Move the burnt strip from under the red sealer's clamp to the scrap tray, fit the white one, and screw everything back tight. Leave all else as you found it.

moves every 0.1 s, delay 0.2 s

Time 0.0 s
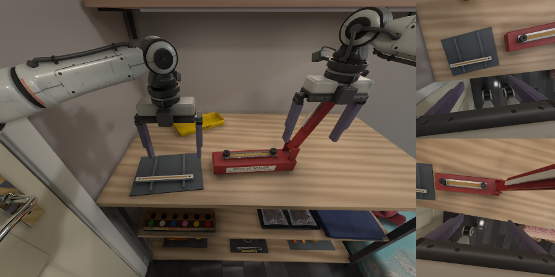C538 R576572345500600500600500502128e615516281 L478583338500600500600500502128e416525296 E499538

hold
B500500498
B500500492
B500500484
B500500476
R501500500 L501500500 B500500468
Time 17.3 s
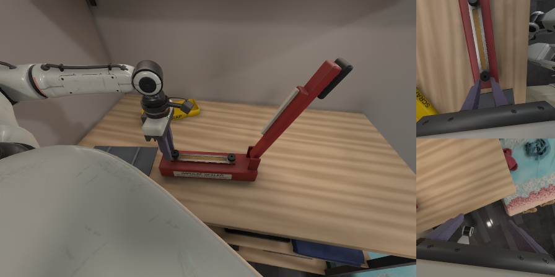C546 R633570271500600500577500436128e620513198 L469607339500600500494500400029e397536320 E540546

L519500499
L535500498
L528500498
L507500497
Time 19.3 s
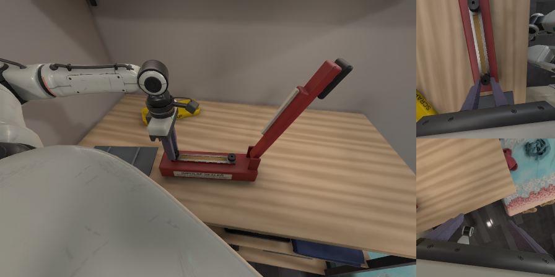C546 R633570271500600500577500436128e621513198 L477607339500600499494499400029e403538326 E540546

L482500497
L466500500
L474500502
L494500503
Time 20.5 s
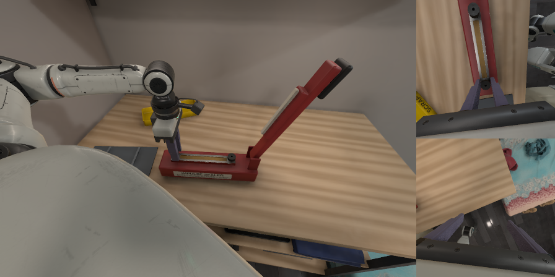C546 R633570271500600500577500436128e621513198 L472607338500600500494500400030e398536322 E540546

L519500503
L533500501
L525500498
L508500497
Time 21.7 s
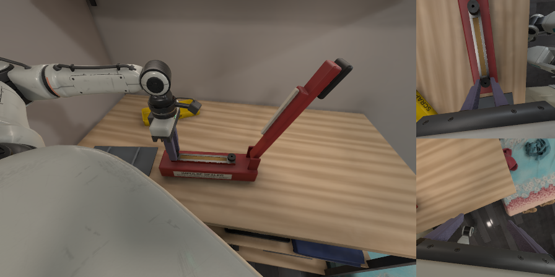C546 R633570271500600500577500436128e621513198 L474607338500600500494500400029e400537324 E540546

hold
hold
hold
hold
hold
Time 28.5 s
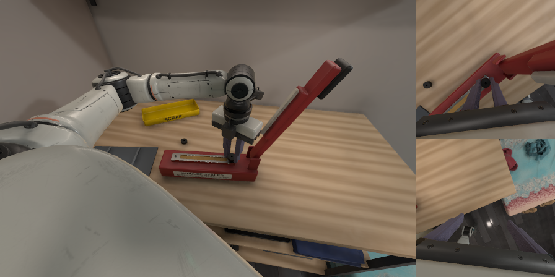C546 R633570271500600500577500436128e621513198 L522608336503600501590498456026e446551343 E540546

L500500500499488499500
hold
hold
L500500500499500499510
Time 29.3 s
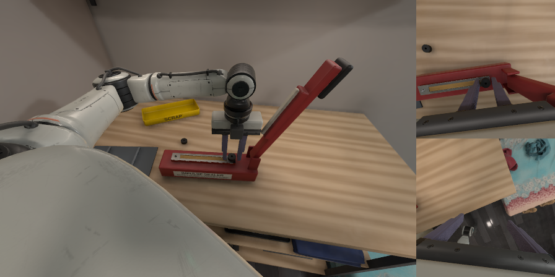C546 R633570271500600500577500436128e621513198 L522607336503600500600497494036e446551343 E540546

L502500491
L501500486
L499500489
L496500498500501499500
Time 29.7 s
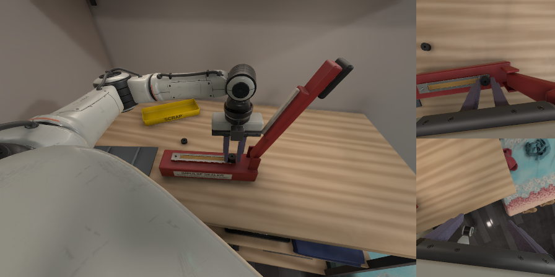C546 R633570271500600500577500436128e621513198 L522607332503600500600497495030e447551343 E540546

L497500515
L500500527
L502500522
L504500506
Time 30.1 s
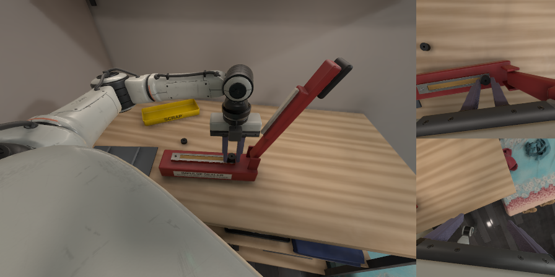C546 R633570271500600500577500436128e620513198 L522607337505600499600495493030e445551343 E540546

L503500486
L500500473
L497500478
L496500494
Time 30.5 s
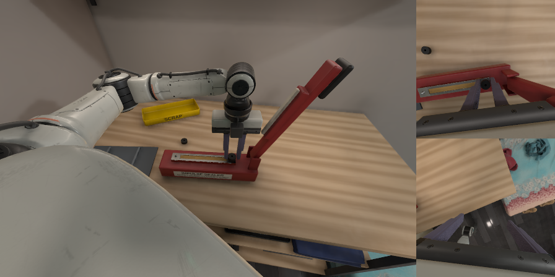C546 R633570271500600500577500436128e621513198 L523607333504600500600496494030e446551343 E540546

L497500515
L500500528
L502500522
L503500506
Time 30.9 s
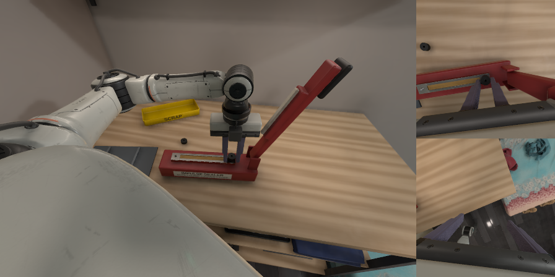C546 R633570271500600500577500436128e620513198 L522607337505600499600495493030e445551343 E540546

L503500486
L500499473
L498499478
L496500494
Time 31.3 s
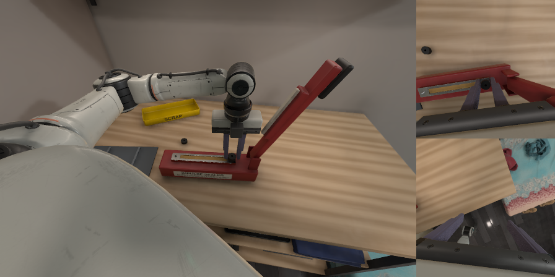C546 R633570271500600500577500436128e621513198 L522607333504600500600496494030e446552343 E540546

L497500515
L500500527
L502500522
L503500506
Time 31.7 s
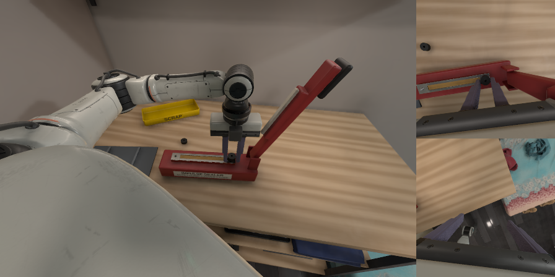C546 R633570271500600500577500436128e620513198 L522607337505600499600495493030e445551343 E540546

L503500486
L500500474e503499500
L498500478
L496500494
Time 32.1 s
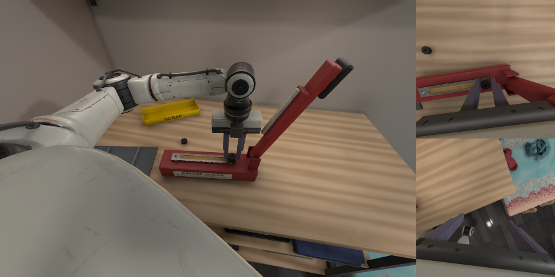C546 R633570271500600500577500436128e621513198 L523607333504600500600496494030e446552343 E540546

L497500514
L500500527
L502500522
L504500507
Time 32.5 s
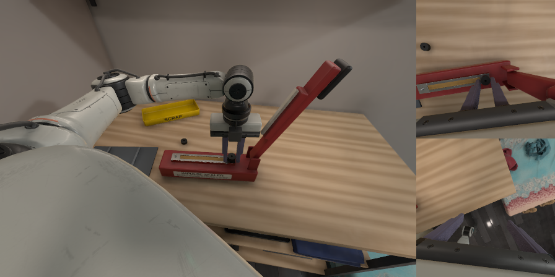C546 R633570271500600500577500436128e621514198 L522608337505600499600495493029e445551343 E540546

L503500486
L500500473
L497500478
L496500493
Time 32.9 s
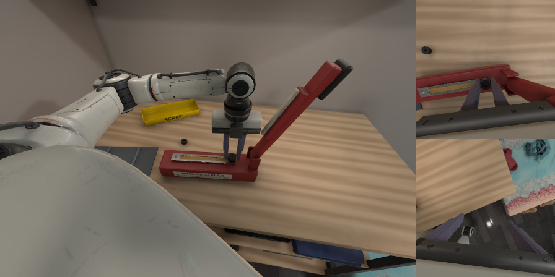C546 R633570271500600500577500436128e621514197 L523608334504600500600496494030e446552342 E540546

L497500514
L500500527
L502500522
L503500506
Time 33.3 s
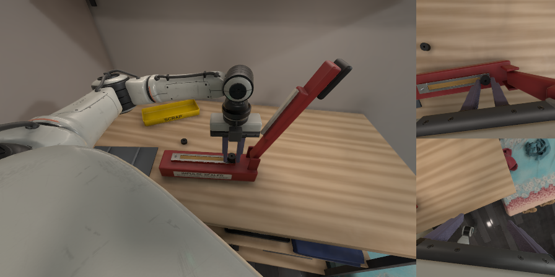C546 R633570271500600500577500436128e620513198 L522607337505600499600495493030e445552343 E540546

L503500486
L500499474
L498500478
L496500491
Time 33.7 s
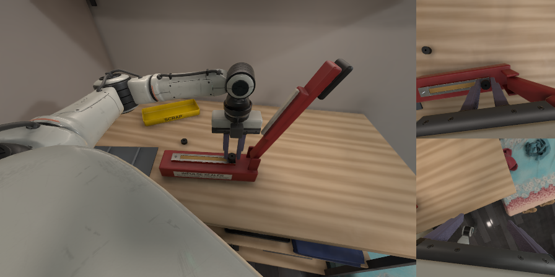C546 R633570271500600500577500436128e621514197 L523607333504600500600496494030e446552342 E540546

L496500499
hold
hold
L500500515
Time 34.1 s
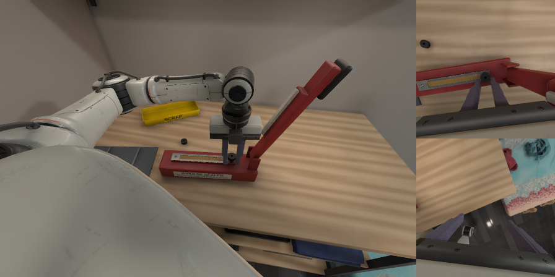C546 R633570271500600500577500436128e621513198 L521607331504600500600496494030e445552342 E540546

L501500528
L502500524
L503500507e504497501
L503500486e505498501
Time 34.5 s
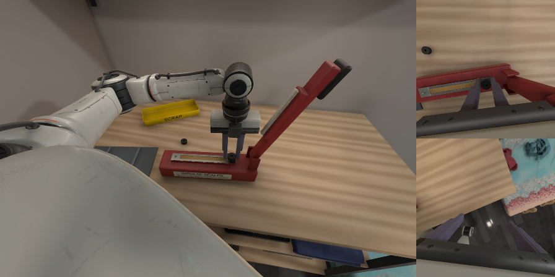C546 R633570271500600500577500436128e621513197 L522607339504600499600496494029e445552342 E540546

L501499473
L498499479
L496500495
L497500515
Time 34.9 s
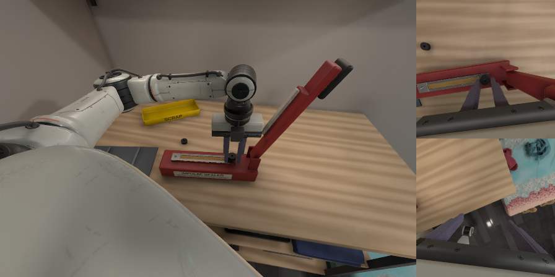C546 R633570271500600500577500436128e621513198 L522607332504600500600496494029e446551343 E540546

L500500527
L502501521
L504501505
L503500485
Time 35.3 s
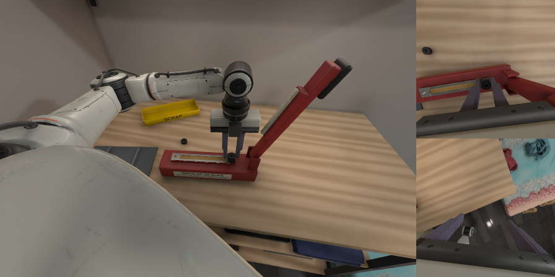C546 R633570271500600500577500436128e621513197 L522607339504600499600496494029e445551343 E540546

L500499474
L498499480
L496500495
L496500514
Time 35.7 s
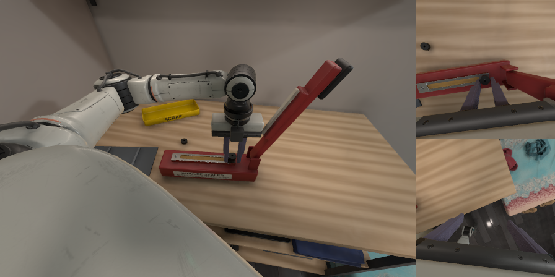C546 R633570271500600500577500436128e621513198 L522607332504600500600496494029e446552343 E540546

L500500527
L502501521
L504501505
L503500486
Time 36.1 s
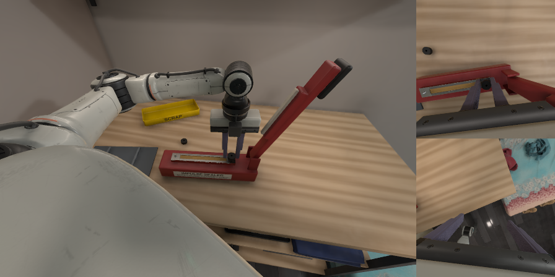C546 R633570271500600500577500436128e621513197 L522607339504600499600496494029e445551342 E540546

L500499474
L497499479
L496500494
L497501515
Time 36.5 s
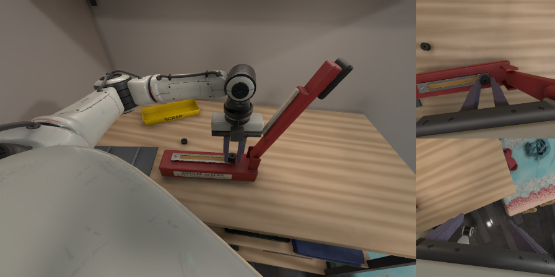C546 R633570271500600500577500436128e621513198 L522607332504600500600496494029e446552343 E540546

L500500527e496494501
L502500521
L504501506
L503500485
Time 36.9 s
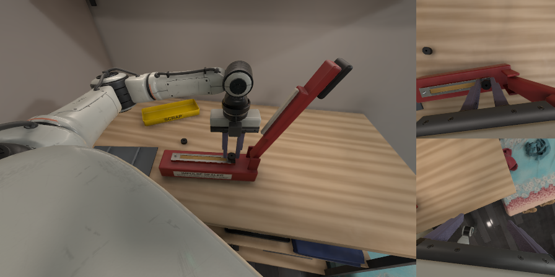C546 R633570271500600500577500436128e621513198 L522607339504600499600496494029e445550343 E540546

L500500473
L497500479
L496500494
L497500507
